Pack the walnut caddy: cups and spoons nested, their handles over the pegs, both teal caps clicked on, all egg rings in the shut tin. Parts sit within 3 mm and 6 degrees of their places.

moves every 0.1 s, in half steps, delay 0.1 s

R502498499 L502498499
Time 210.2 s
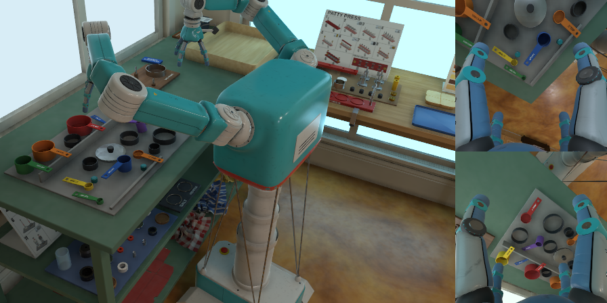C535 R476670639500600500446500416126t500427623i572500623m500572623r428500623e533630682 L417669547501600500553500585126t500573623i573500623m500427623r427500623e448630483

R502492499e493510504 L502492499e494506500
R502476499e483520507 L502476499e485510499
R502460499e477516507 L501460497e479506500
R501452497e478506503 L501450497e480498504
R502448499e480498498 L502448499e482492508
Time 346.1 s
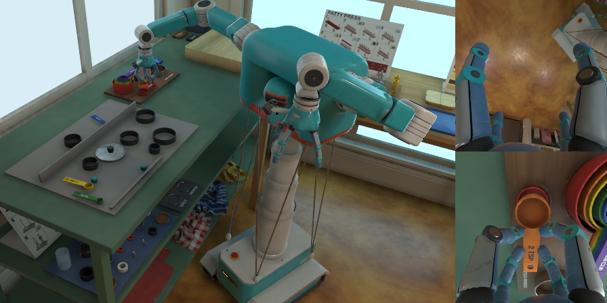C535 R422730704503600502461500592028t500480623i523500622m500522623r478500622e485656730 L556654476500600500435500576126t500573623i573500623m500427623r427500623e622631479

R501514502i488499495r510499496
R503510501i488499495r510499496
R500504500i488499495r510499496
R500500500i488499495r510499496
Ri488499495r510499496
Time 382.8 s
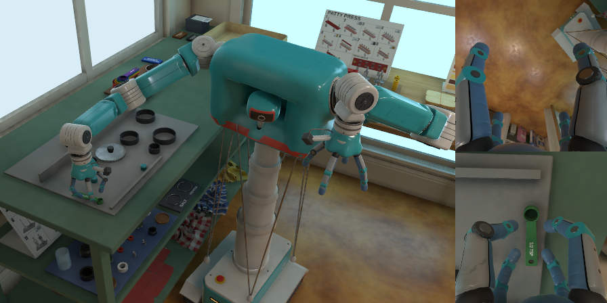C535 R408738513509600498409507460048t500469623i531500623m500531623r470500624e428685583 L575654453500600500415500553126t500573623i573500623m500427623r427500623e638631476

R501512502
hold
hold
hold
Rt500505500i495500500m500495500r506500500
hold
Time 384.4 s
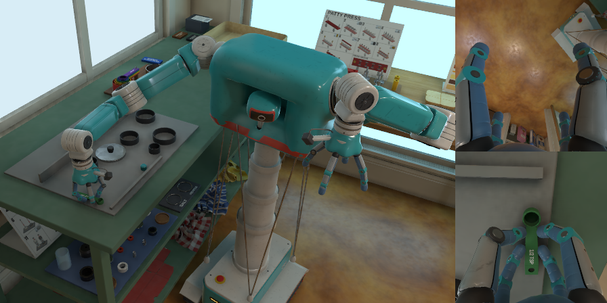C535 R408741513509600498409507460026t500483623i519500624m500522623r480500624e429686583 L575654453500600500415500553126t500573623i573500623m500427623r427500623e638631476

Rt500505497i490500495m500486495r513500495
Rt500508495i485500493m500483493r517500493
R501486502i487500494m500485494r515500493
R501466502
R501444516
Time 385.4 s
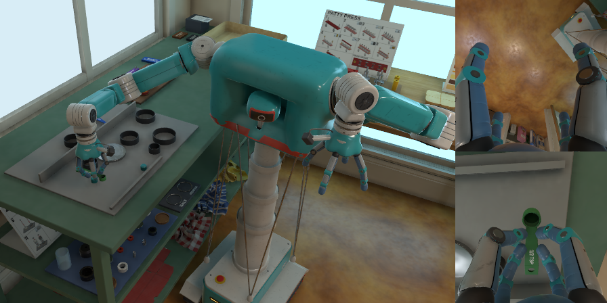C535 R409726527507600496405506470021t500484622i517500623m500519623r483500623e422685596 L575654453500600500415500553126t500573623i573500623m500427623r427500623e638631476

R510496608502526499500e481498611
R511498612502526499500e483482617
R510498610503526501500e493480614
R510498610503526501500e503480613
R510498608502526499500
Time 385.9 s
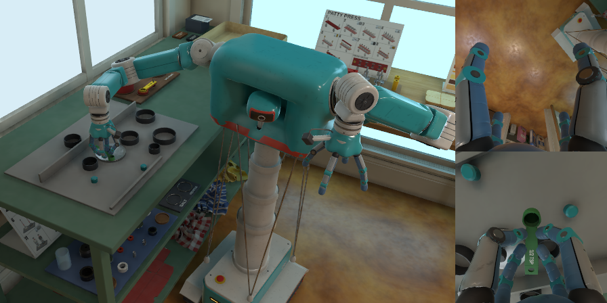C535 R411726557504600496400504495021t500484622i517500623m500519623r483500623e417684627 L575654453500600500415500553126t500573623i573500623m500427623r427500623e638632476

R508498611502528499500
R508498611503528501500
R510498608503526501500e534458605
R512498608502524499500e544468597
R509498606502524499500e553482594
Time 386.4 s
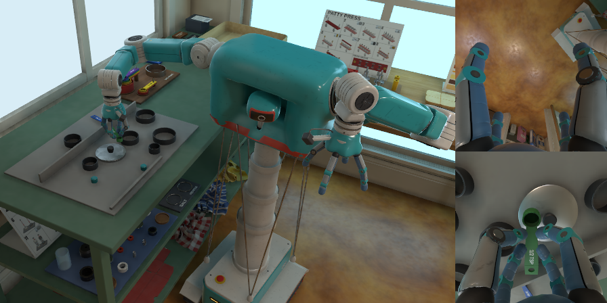C535 R413726586502600496402503521021t500484622i517500623m500519623r483500623e423673658 L575654453500600500415500553126t500573623i573500623m500427623r427500623e638632476

R507498607503526501500e563494591
R510500608503526501500
R508500611503528501500
R509498613504528501500
R509498613504526501500
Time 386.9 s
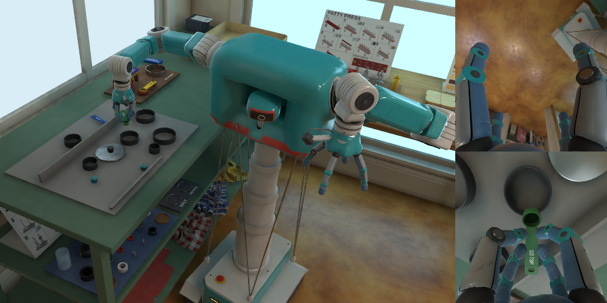C535 R416726616501600496411502545021t500484622i517500623m500519623r483500623e441672682 L575654453500600500415500553126t500573623i573500623m500427623r427500623e638631476

R508498609503526501500
R508498609503526501500i488501494m499486494r514501493
R508498609503526501500i488501494m499486494r514501493e591524536
R508498609502528499500i488501495m499486494r514501494e588528526
R508500611504528499500i489501495m499486494r514501494e581512522
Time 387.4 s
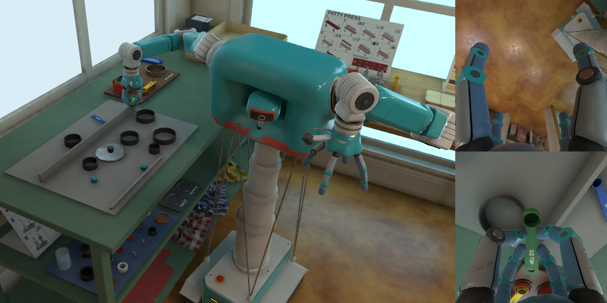C535 R418726646499600498425501566021t500484622i517500622m500519623r483500623e466676698 L576654453500600500415500553126t500573623i573500623m500427623r427500623e638631476

R508498609504526501500i489501495m499486494r514501494e573520512
R507498607503526501500i488501494m499486494r514501493e565520506
R510500608502526499500i488501494m499486494r514501493e557506507
R508498611502526499500i488502494m499486494r514502493e547506504
R508496609502526499500i489502495m499486494r514502493e535516497
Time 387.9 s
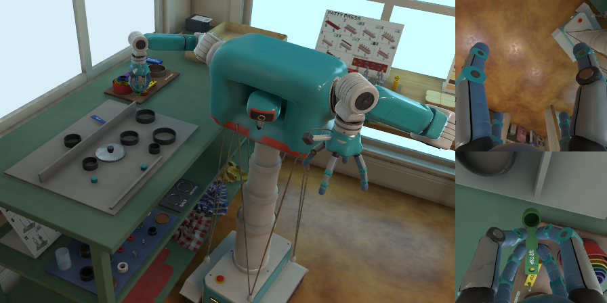C535 R420726677500600500444500583021t500484622i517500622m500519623r483500623e486680701 L576654453500600500415500553126t500573623i573500623m500427623r427500623e638631476

R507498605502526499500i489502495m499486494r514502493e529508499
R507500592502524499500i489502495m499486494r514502493
R506498572504518499500i489502495m499486494r514502493
R504498545503512501500i489502495m499486494r514502493
R500498519i489502495m499486494r514502493
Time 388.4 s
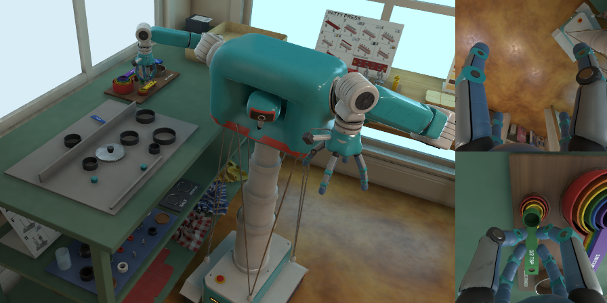C535 R422726701501600501462499592021t500484622i517500622m500519623r483500623e493681702 L576654453500600500415500553126t500573623i573500623m500427623r427500623e638631476

Ri489502495m499486494r514502493
Ri489502495m499486494r514502493
Ri489502495m499486494r514502493
Ri489502495m499486494r514502493
Ri489502495m499486494r514502493
Ri489502495m499486494r514502493
Ri489502495m499486494r514502493
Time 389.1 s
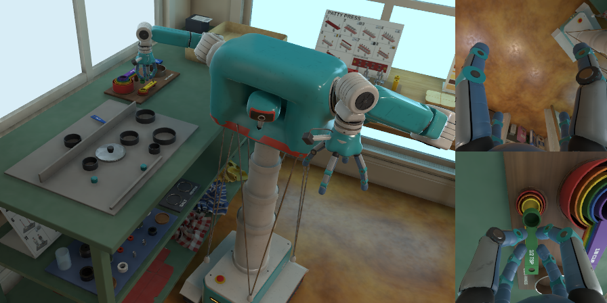C535 R422726702500600502463498593021t500484622i517500622m500519623r483500623e493680702 L576654453500600500415500553126t500573623i573500623m500427623r427500623e638631476

Ri489502495m498486494r514502493
Ri489502495m498486494r514502493
Ri489502495m498486494r514502493
R500500500i489502495m498486494r514502493
R499508498501500497500i489502495m498486494r514502493
R501518497i489502495m498486494r514502493
R500520500501502497500i489502495m498486494r514502493
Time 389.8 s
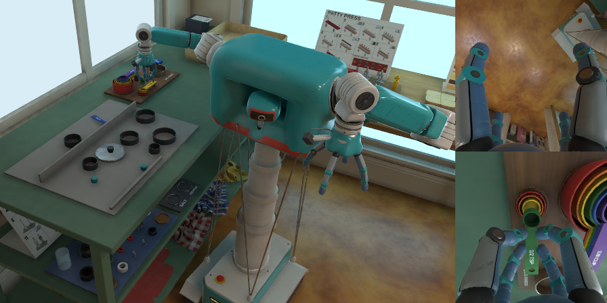C535 R422728702501600502463498593021t500484622i517500622m500519623r483500623e493681702 L576654453500600500415500553126t500573623i573500623m500427623r427500623e638631476

R500520500i489502495m498486494r514502493
R500518500500500500500i489502495m498486494r514502493
R500516500i489502495m498486494r514502493
R500508500i489502495m498486494r514502493
Ri489502495m498486494r514502493
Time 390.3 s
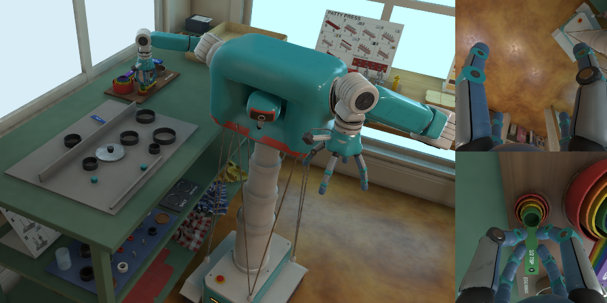C535 R422733702502600503464498593021t500484622i517500622m500519623r483500623e493683701 L576654453500600500415500553126t500573623i573500623m500427623r427500623e638631476

Ri489502495m498486494r514502493
Ri489502495m498486494r514502493
R501500502i489502495m498486494r514502493
R501506502498500501500i489502495m498486494r514502493
R500514500i489502495m498486494r514502493
R500510500i489502495m498486493r514502493
R500502500i489502495m498486493r514502493
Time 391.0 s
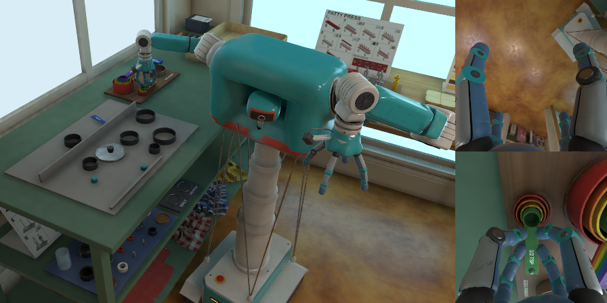C535 R422735702502600502463499593021t500484622i517500622m500519623r483500623e493684700 L576654453500600500415500553126t500573623i573500623m500427623r427500623e638631476

Ri489502495m498486493r514502493
Ri489502495m498486494r514502493
Rt500506497i491502496m499489495r511502495
Rt500502499i497501499m499496499r504501499
Rt500499500i501500500m500501500r499500500
Rt500498500i502500500m500502500r498500500
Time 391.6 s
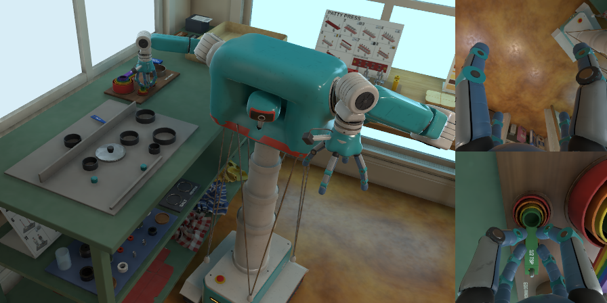C535 R422735702502600502464499593023t500484623i518500623m500520623r482500624e493685700 L576654453500600500415500553126t500573623i573500623m500427623r427500623e638631476

Rt500497500i503500500m500503500r497500500
Rt500496500i504500500m500503500r496500500
Rt500492500i507500500m500506499r493500499
hold
Ri504500500m500502499
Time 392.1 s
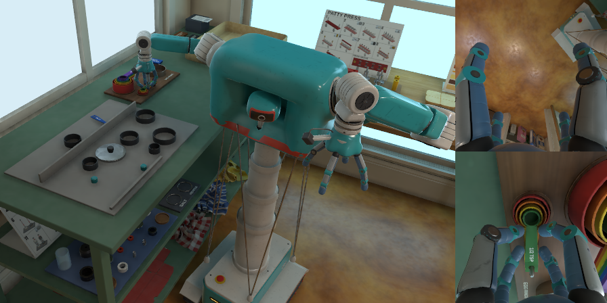C535 R422735702502600502464499593035t500477623i523500623m500525623r476500623e493685700 L576654453500600500415500553126t500573623i573500623m500427623r427500623e638631476

Rm500500501r498500500
hold
hold
R500480500t500498500i502500500m500502499r498500500
R499460496m500502499
R490448476500496500500
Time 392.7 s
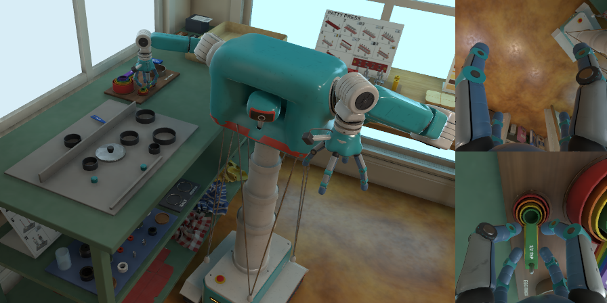C535 R422733702501600502464499593040t500473623i527500623m500527623r473500623e493684701 L576654453500600500415500553126t500573623i573500623m500427623r427500623e638631476

R478450452500490500500m500501500
R472466438497472499500
R468482433496454499500
R465492423494450500500
R460496414494452502500
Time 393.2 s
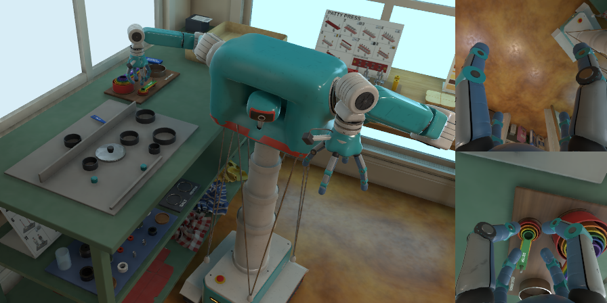C535 R415724687501600500441501581043t500472623i528500623m500528623r471500623e486680701 L576654453500600500415500553126t500573623i573500623m500427623r427500623e638631476

R458500409496454501500
R458498409496456499500
R458498409496456499500
R457498411496454499500
R456498409496454499500
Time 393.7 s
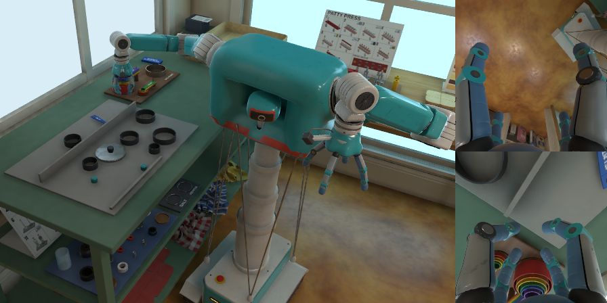C535 R403724662502600497413503549043t500472623i528500623m500528623r471500623e468681697 L576654453500600500415500553126t500573623i573500623m500427623r427500623e638631476

R459498410495454497500
R460498416495452497500
R462500420495450497500
R466504427496458499500
R472508438496470499500
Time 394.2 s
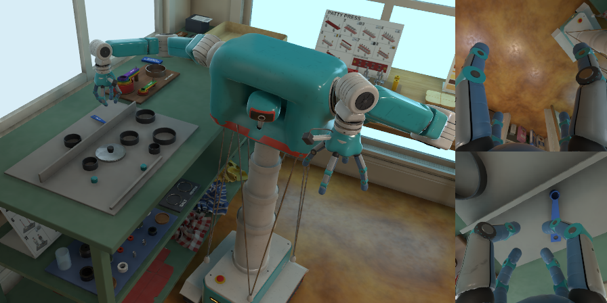C535 R392724638507600495400507505043t500472623i528500623m500528623r471500623e447679686 L576654453500600500415500553126t500573623i573500623m500427623r427500623e638631476

R480516456497484499500
R488522475
R494516489
hold
hold
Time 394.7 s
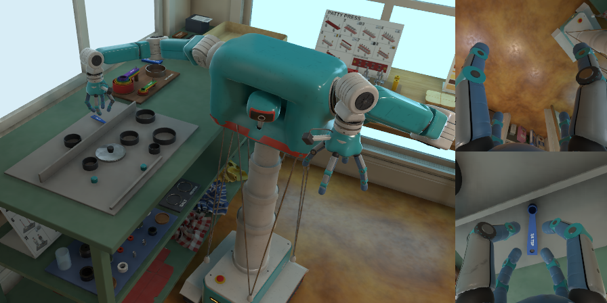C535 R388729629508600495400508495043t500472623i528500623m500528623r471500623e439679679 L575654453500600500415500553126t500573623i573500623m500427623r427500623e638631476

hold
hold
R505500496497494497500t500503500i496500500m500497500r504500500
R510502493493488492500t500504500m500496500
R511502490489484487500i496500500r504500500
R512502486486480483500t500504500i495500500m500496500r505500500
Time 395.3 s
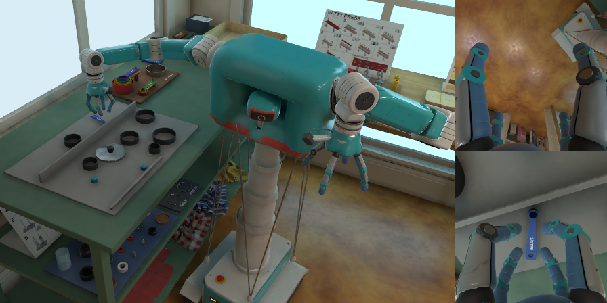C535 R390730628512599492401511489037t500475623i525500623m500526623r474500623e439680678 L576654453500600500415500553126t500573623i573500623m500427623r427500623e638631476

R514504485486478483500t500504500m500496500
R517504486488480483500t500504500i495500500m500496500r505500500
R513502487491484484500t500504500i495500500m500496500r505500500e487498487
R508502491494488489500t500504500i495500500m500496500r505500500e489492491
R505500496496492495500t500504500i495500500m500496500r505500500e492492496
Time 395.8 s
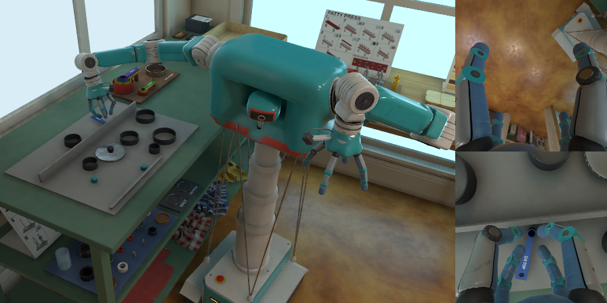C535 R393731624529594485408524470026t500481623i519500623m500520623r480500623e437682675 L575654453500600500415500553126t500573623i573500623m500427623r427500623e638631476

Rt500504500i495500500m500496500r505500500
R501498502500500500500t500504500i495500500m500496500r505500500
Rt500504500i495500500m500496500r505500500e499488503
Rt500504500i495500500m500495500r505500500
Rt500504500i495500500m500495500r505500500
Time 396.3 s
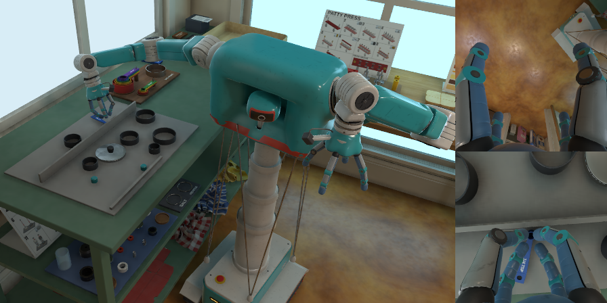C535 R394731624531594485409525468015t500487623i512500623m500515623r487500623e436679675 L575654453500600500415500553126t500573623i573500623m500427623r427500623e638631476

Rt500504500i495500500m500495500r505500500
R500500500t500504501i494500500m500495500r506500500
R500512500t500504501i494500500m500495500r506500500
R500522500t500505500m500495500r506500499
R501526502t500506499m500494500r505500499
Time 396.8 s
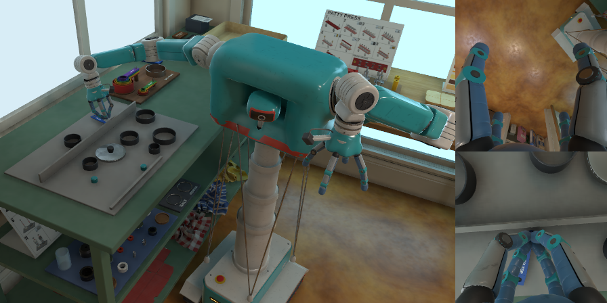C535 R394733624531594485409525468005t500491624i507500625m500510624r493500624e436680674 L576654453500600500415500553126t500573623i573500623m500427623r427500623e638631476

R503524501t500504498i495500497m500497498r505500497
R502518499t500507497i490500495m500492496r509500496
R500514500r510500495
Rm500492496
R501504502
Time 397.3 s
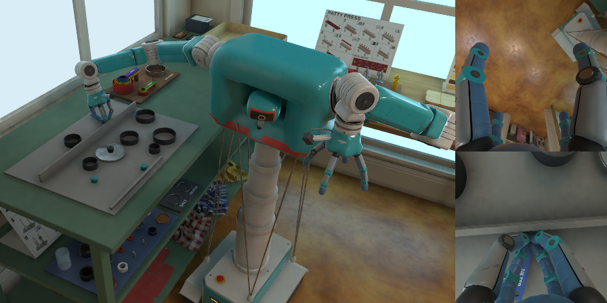C535 R394738623531594485409525467001t500493625i506500625m500507624r494500624e436682674 L576654453500600500415500553126t500573623i573500623m500427623r427500623e638631476

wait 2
Rm500494497r508500496
hold
R496504506t500506497i492500496
R492504507
R488502508t500505496i492500495
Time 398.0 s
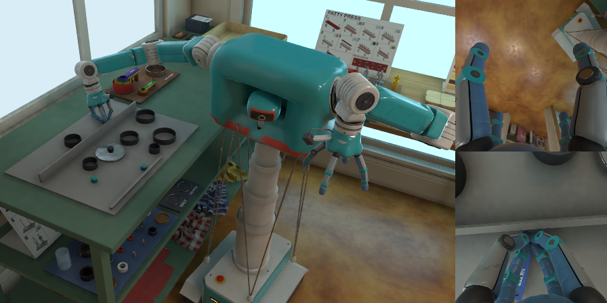C535 R393738624531594485409525467001t500493625i506500625m500507623r494500624e436682673 L576654453500600500415500553126t500573623i573500623m500427623r427500623e638631476

R488502508
R492492507r507500496
R497480505i492500496m500495497
R501480502
hold
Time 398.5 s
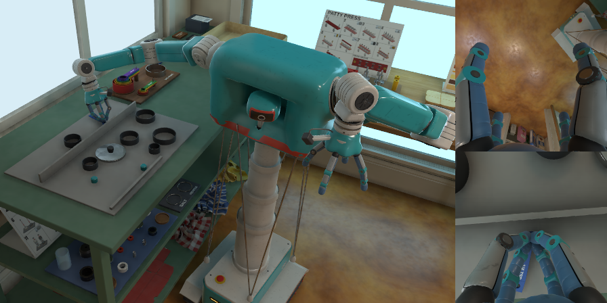C535 R391736625531594485409525468002t500492624i506500624m500508624r494500624e435681673 L575654453500600500415500553126t500573623i573500623m500427623r427500623e638631476

hold
hold
R499482503t500503498i494500497m500496498r505500497
R497466503501502502500t500494499i505500499m500505499r495500499
R496466506504506505500t500481500i519500500m500518500r480500500
R492474509506512511500t500478499i525500499m500523499r474500499
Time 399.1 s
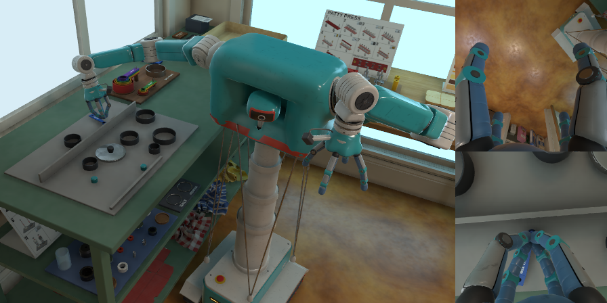C535 R391732625530594485408524468005t500491623i507500624m500509623r493500624e435679674 L575654453500600500415500553126t500573623i573500623m500427623r427500623e638631476

R489484512509518516500t500481500i522500500m500520500r478500500
R488492514512522519500t500491500
R488496514512522519500m500505500r495500500
R487498513512520517500i502500500
R490498509510516511500
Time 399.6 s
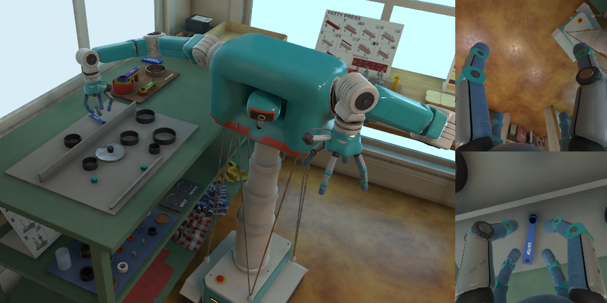C535 R387729629514599490402513486050t500468623i531500624m500531623r469500623e437676678 L576654453500600500415500553126t500573623i573500623m500427623r427500623e638631476

R494496506507510508500
R497498505504506505500t500501500i499500500m500499501r501500500
hold
Rm500499500
hold
